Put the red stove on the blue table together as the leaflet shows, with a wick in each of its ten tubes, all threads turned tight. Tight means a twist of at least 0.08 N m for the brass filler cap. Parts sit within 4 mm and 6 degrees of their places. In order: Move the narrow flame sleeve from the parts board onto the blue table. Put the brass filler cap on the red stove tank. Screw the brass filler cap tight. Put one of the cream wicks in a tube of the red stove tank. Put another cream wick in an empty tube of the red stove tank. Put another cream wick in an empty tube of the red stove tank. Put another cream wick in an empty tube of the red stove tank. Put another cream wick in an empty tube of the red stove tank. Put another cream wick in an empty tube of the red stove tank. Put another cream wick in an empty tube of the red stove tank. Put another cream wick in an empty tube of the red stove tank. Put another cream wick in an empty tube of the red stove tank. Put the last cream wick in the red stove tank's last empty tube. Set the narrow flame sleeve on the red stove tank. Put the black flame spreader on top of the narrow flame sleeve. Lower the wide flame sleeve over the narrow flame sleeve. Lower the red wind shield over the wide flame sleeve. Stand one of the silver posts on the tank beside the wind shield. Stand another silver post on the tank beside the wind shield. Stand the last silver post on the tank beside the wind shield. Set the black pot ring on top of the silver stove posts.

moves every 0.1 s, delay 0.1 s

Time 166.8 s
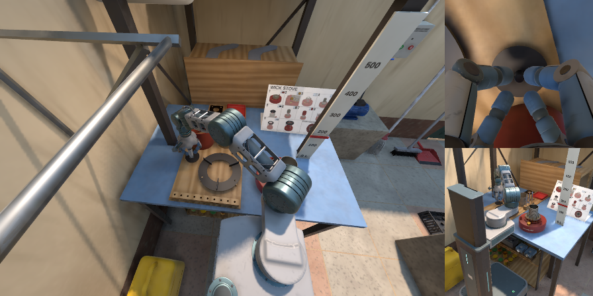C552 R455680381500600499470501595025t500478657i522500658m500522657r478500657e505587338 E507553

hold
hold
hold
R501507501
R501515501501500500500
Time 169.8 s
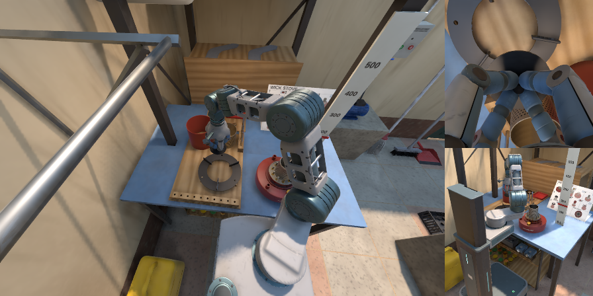C552 R499648368499600501469499595009t500486657i513500657m500514657r486500657e545557318 E507553

R561487480
R561488481
R561488481
R561488480499501499500
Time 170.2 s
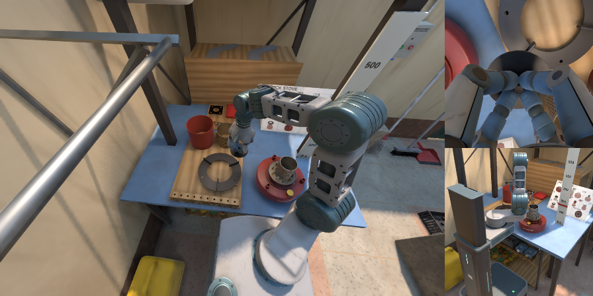C552 R524643360499600501468499595009t500486657i513500657m500514657r486500657e563550305 E507553

R561487480
R560487481
R560488481
R560490481
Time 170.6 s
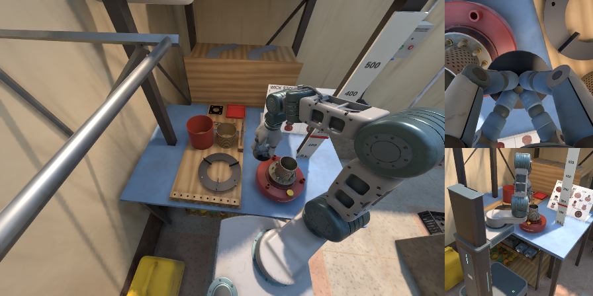C552 R550637352500600501469499595009t500486657i513500657m500514657r486500657e577547290 E507553

R555495482
R546503485500501500500
R532510490
R517513495
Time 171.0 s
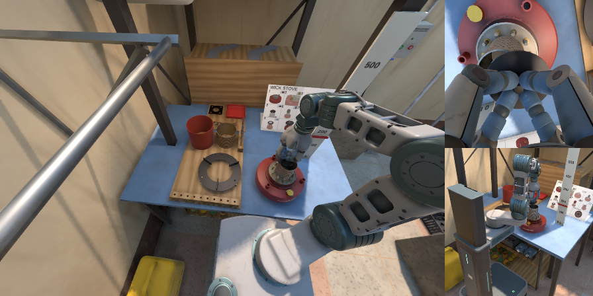C552 R573635345499600501470499595009t500486657i513500657m500514657r486500657e584546278 E507553

R506510498
R501505500
hold
hold
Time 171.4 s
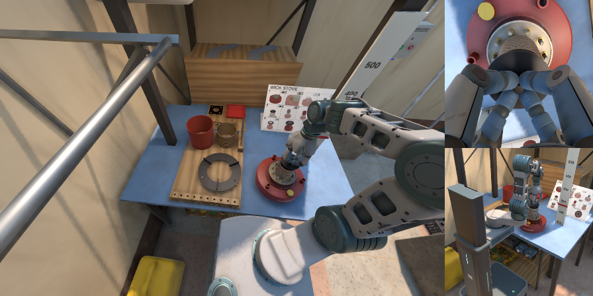C552 R578639344499600501470499595009t500486657i513500657m500514657r486500657e585546277 E507553

hold
R499503500
R499507499
R499510499
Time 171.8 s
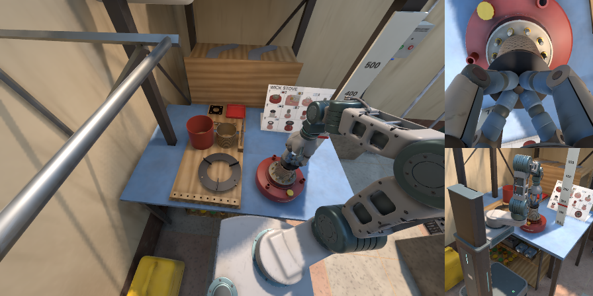C552 R577640344500600501470499595009t500486657i513500657m500514657r486500657e585546277 E507553

R499509500t500505498i490499495m500491496r509499496
Rt500502500i497500499m500497499r503500499
Rt500499500i501500500m500501500r499500500
Rt500497500i503500500m500503500r497500500
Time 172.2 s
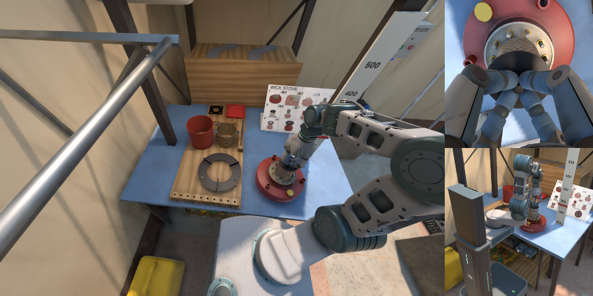C552 R577643344500600500470499595010t500486658i514500658m500515657r485500657e585547279 E507553

Rt500495499i505500499m500505499r495500499
Rt500492500i509500500m500508500r492500500
Rt500494500i508500500m500506500r494500500
Ri505500500
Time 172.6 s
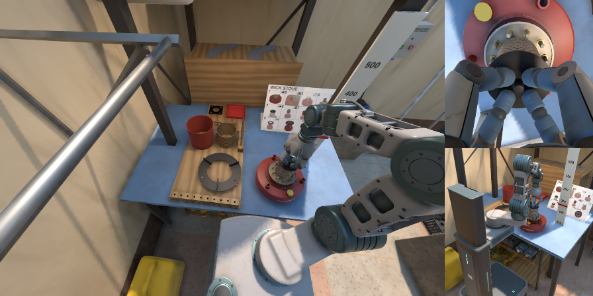C552 R577643344500600501470499595023t500479657i520500657m500521657r479500657e585547279 E507553

Ri501500500r499500500
hold
R500498500
R500496500
R500492500
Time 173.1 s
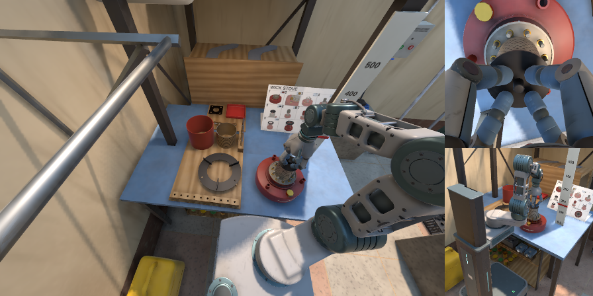C552 R577643344500600501470499595027t500477657i523500657m500523657r477500657e585546279 E507553

R500488500
R499484501t500487500i513500500m500512500r488500500
R497481503t500475500i524500500m500524500r476500500
R495480506500499500500t500468500i534500500m500534500r466500500
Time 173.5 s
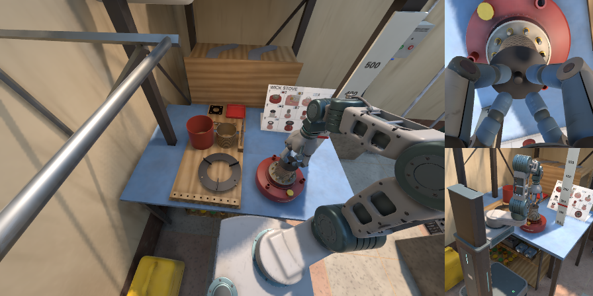C552 R577637344500600501470499595040t500470657i529500658m500528657r471500657e585546277 E507553

R492482509t500464500i538500500m500538500r462500500
R488485512499499500500t500467500i535500500m500535500r465500500
R484488516499498500500i524500499
R481493520500498500500m500513499e497502520
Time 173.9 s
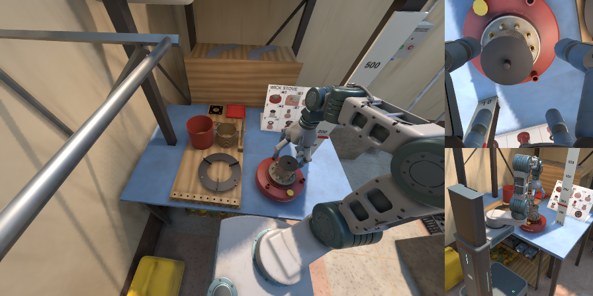C552 R573630348499600500469500595125t500427658i571500659m500571658r429500658e584546278 E507553

R479497522500498500500
R478500522500497500500
R476503525500497500500
R476505525501497500500
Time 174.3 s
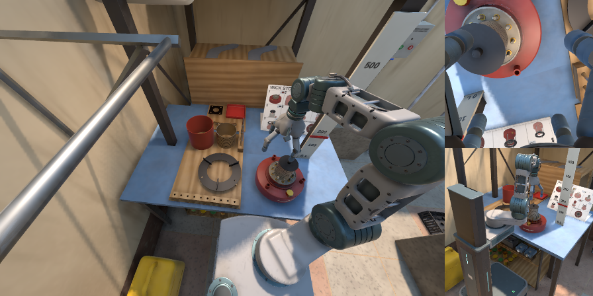C552 R563629357500600500465500594139t500421658i578500657m500579657r422500658e581547288 E507553

R477505524501498500500
R477505524501498500500
R476505524500497500500
R476505524500497500500
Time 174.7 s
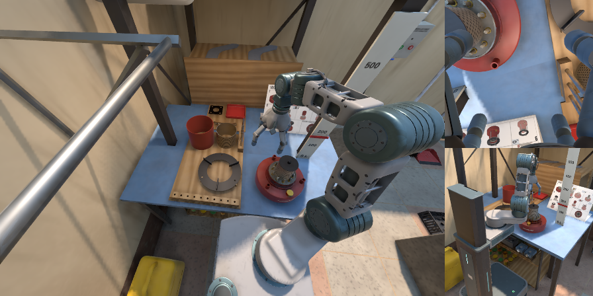C552 R553631367500600500462500592139t500421658i579500657m500579657r422500658e576549299 E507553

R477504524501497500500
R477505524501498500500
R476505524501498500500
R476505524500497500500
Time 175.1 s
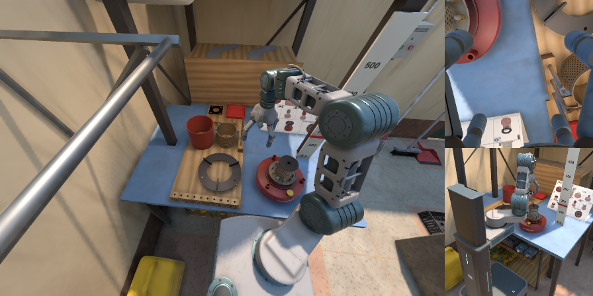C552 R543633377500600500458500591139t500421658i579500657m500579657r422500658e569552310 E507553

R477504524500497500500
R477505524501498500500
R476505524501498500500
R476505524501497500500
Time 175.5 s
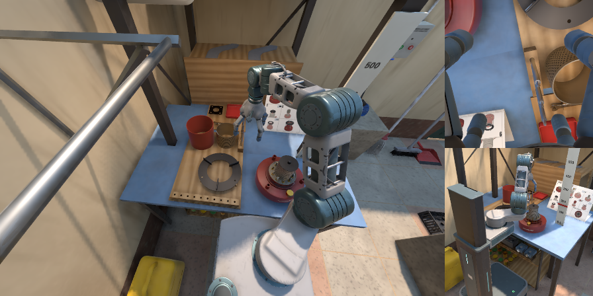C552 R533635388500600500455500589139t500421658i579500657m500579657r422500658e561557321 E507553

R477505524501497500500
R477505524501498500500
R477505524500498500500e482518523
R477505524500497500500
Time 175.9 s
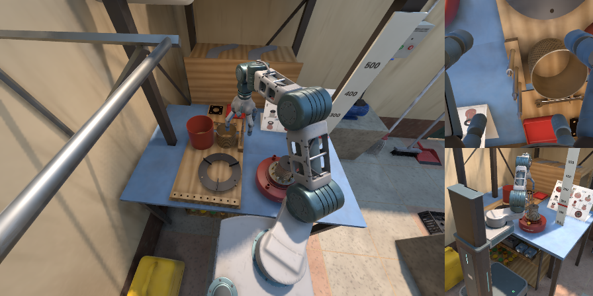C552 R523637398500600500452500588139t500421658i579500657m500579657r422500658e553562331 E507553

R477507523501497500500
R477509522501498500500
R478513521501498500500
R482517520501498500500
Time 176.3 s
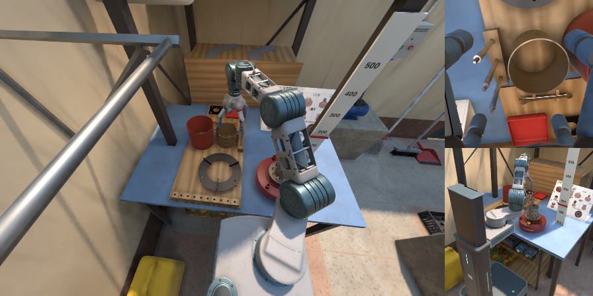C552 R514640407501600499449501586139t500421658i579500657m500579657r422500658e544570341 E507553

R485520516501498500500
R488522512
R492524508
R496525505
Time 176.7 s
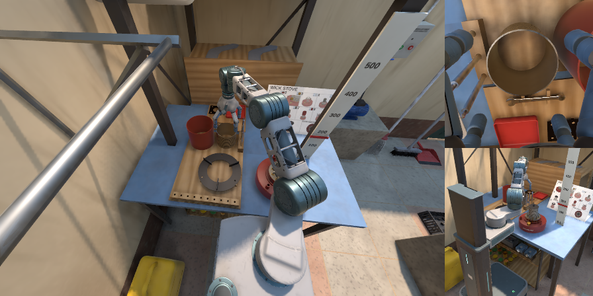C552 R507649413501600500447501585139t500421658i579500657m500579657r422500658e537577347 E507553

R498523502500499501500
R499518500
R501515500
R500511500
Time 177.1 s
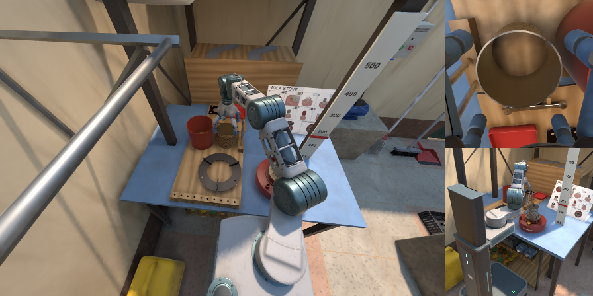C552 R507658414500600500446500584139t500421658i579500657m500579657r422500658e536581350 E507553

R500507500
R500503500
hold
hold
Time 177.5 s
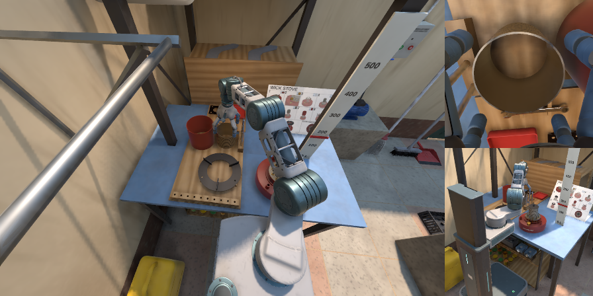C552 R507661414500600500446500584139t500421658i579500657m500579657r422500658e536582350 E507553

R501508500
R501516500
R501519500
R500517500t500505500i495500500m500495500r504500500
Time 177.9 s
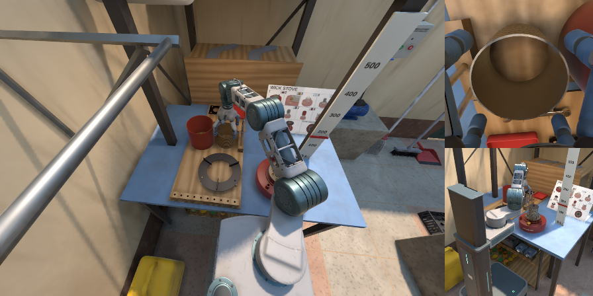C552 R507665414500600500446500584139t500421658i579500657m500579657r422500658e536583350 E507553

R501511499501499499500
R500504500501498500500t500505500i495500500m500495500
R500500500500500500500t500505500i495500500m500495500r504500500
R500499500500502500500t500505500i495500500m500494500r504500500e501504500
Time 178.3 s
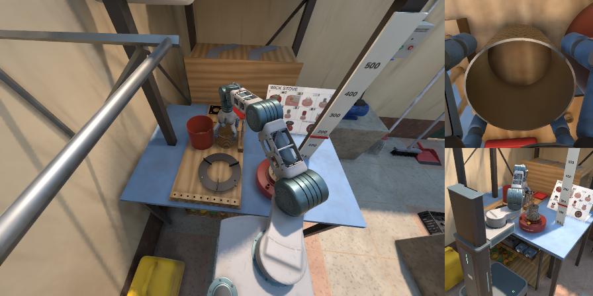C552 R507669414500600500445500583129t500426658i574500657m500574657r425500658e536584351 E507553

Rt500505500i495500500r504500500
Rt500505500i494500500m500494500r504500500
Rt500499500i499500500m500499500r504500500
R500500500t500501500i499500500m500498500r499500500
Rt500506501i491500501m500491501r507500501
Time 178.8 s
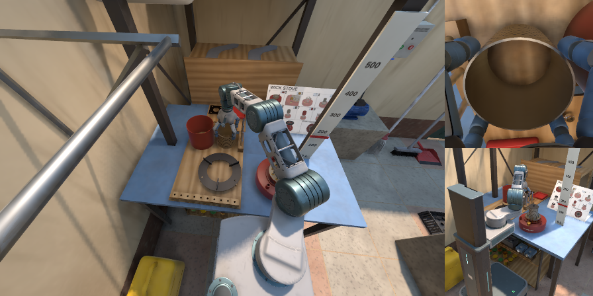C552 R507668414500600500446500584123t500430657i571500657m500571657r429500658e536585351 E507553

R500496500t500512500i482500500m500483500r515500500
R500490500t500515500i477500500m500477500r521500500
R500478500
R500464500m500477500
R500451500
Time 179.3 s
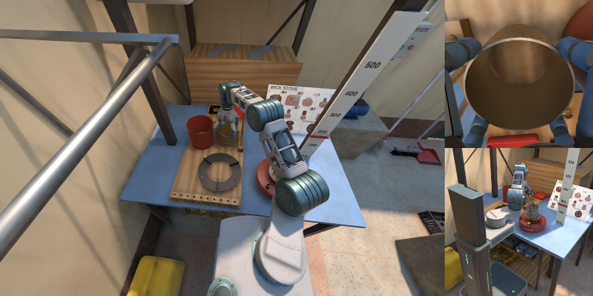C552 R507664414500600500446500584119t500432658i569500657m500570657r431500658e536583350 E507553

R500440500
R501438499
R503441497
R508446492e490477490
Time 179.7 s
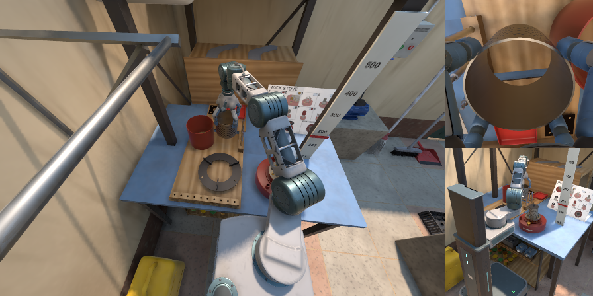C552 R507641414500600501446500584119t500432658i568500657m500570657r431500658e536576348 E507553

R518451481e498465478
R528457469e514457466
R540468459e534460458
R545477454e543468454
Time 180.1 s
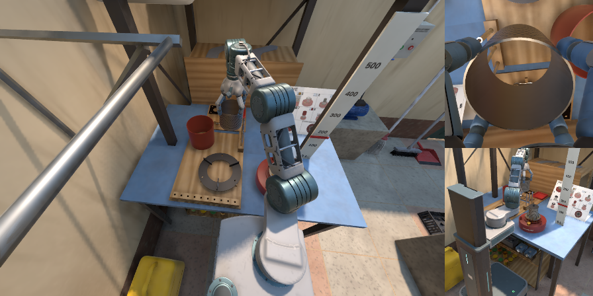C552 R514620407500600501446499584119t500432658i568500658m500570657r431500658e538563339 E507553

R547483452
R546484452
R546485452
R547486452
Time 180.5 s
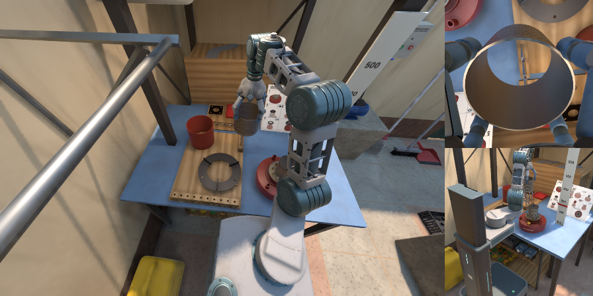C552 R533612388500600501446499584119t500432658i568500658m500570657r431500658e555551319 E507553

R547488452
R547489452
R547490452
R546492452
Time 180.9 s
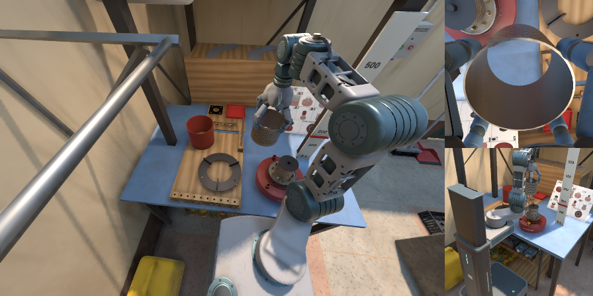C552 R553606369500600501446499584119t500432658i568500658m500570657r431500658e569546298 E507553

R545499454
R542509458
R532524467
R521539478
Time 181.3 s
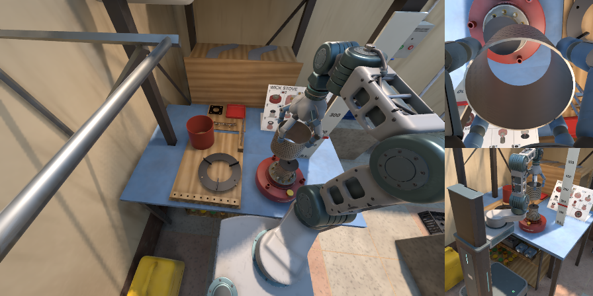C552 R571606350500600501446499584119t500432658i568500658m500570657r431500658e577547278 E507553

R510553490
R504559497
R501556499
R500547499
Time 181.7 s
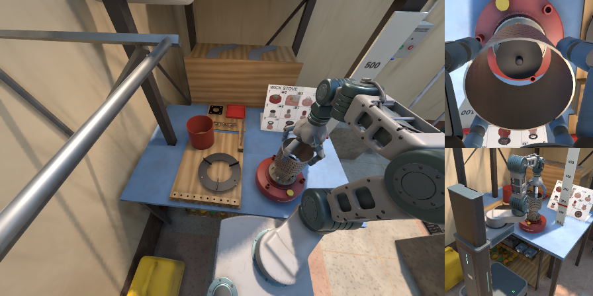C552 R577627344500600500446500584119t500432658i568500658m500570657r431500658e579547273 E507553

R499533499
R499519500
R500508500
hold
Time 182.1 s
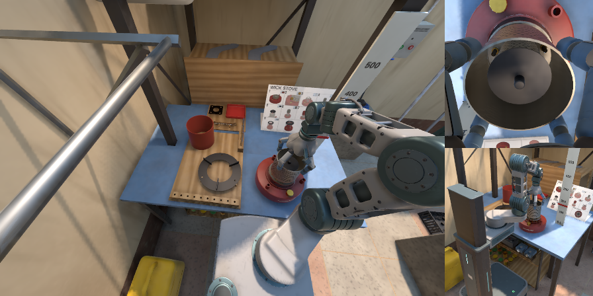C552 R577642344500600500446500584119t500432658i568500658m500570657r431500658e579546278 E507553

hold
hold
R499503500
R499507500
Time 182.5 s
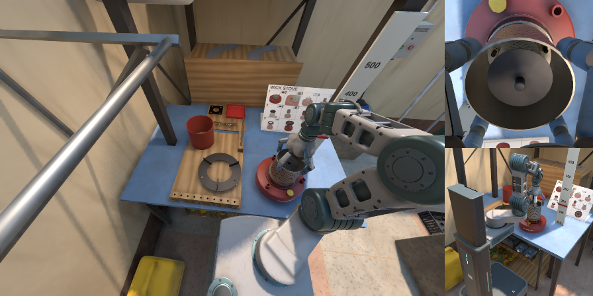C552 R577642344500600500446500584119t500432658i568500658m500570657r431500658e579546278 E507553

R499509500
R500508501
R500504500
R500501500
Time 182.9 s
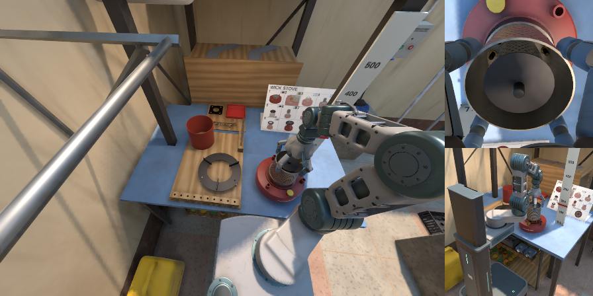C552 R577646344500600500446500584119t500432658i569500658m500570657r431500658e578546280 E507553

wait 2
Rt500510500i483500500m500482500r516500500
Rt500494500i502500501m500501501r498500501
Rt500470495i528500496m500524497r475500496
Rt500460490i545500487m500543487r455500486
R500501500t500459484i543500484m500547481r454500481
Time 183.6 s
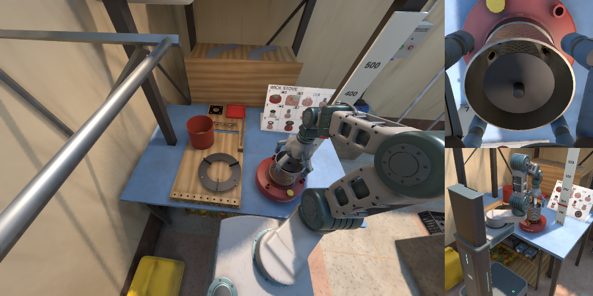C552 R577646344500600500446500584149t500414656i582500657m500581657r418500657e578546280 E507553

Rt500475487m500532484
Rt500486491i515500490r485500491
Rr494500496
hold
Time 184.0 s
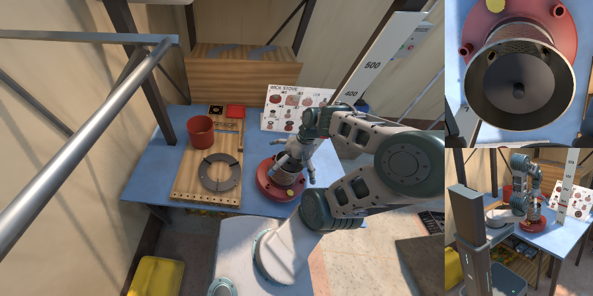C552 R577646344500600500446500584161t500380641i618500641m500621640r379500640e578546281 E507553

R500497500t500499499
R500491500
R497482502
R493472505500499500500
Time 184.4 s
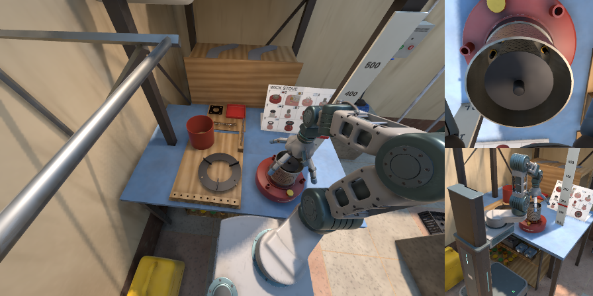C552 R577644344500600500446500584161t500379639i620500640m500622639r378500639e578546280 E507553

R483471512500497500500t500513509i487500509m500487509r513500509
R471477520500494500500
R459489527500492501500t500512508i488500508r512500508
R452501532501491501500t500509506i492500505m500492505r509500506
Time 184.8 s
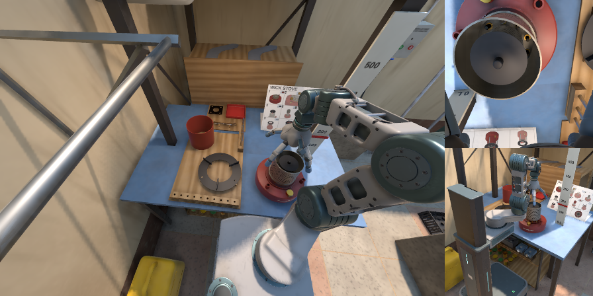C552 R568633350500600501441499581161t500390647i610500647m500612647r388500646e577547280 E507553

R449508535501491501500t500507505i492500505m500491506r508500505
R447510535501491500500t500507504m500492505r507500504
R447510535502490501500t500505503i494500504m500493504r506500504
R448510535502490501500t500505502i496500502m500495502r505500502
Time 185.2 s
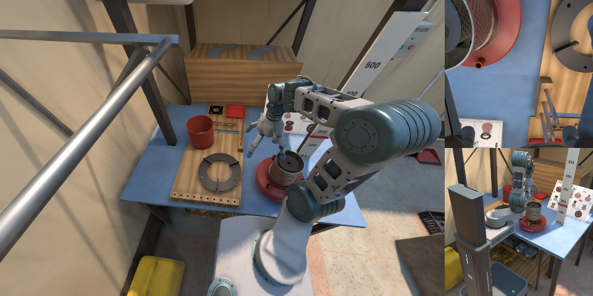C552 R546636364500600501431499572161t500399653i602500652m500602652r397500652e569546296 E507553

R448511535502490501500t500508504i489500505m500488505r512500505e473508541
R447511535502490501500t500502501i496500502m500496502r503500502
R448511535502491501500t500506502i489500504m500490504r509500504
R448511535502491501500t500496498i504500498m500505498r496500499
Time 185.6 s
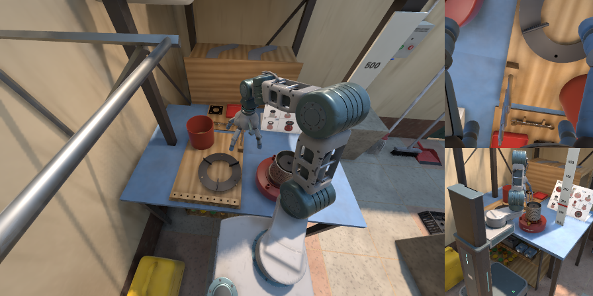C552 R524640379498600503421497562161t500405656i595500656m500594656r405500656e556550314 E507553

R448511535503490500500
R448510535503490500500
R448510535503491501500
R448511536502491501500
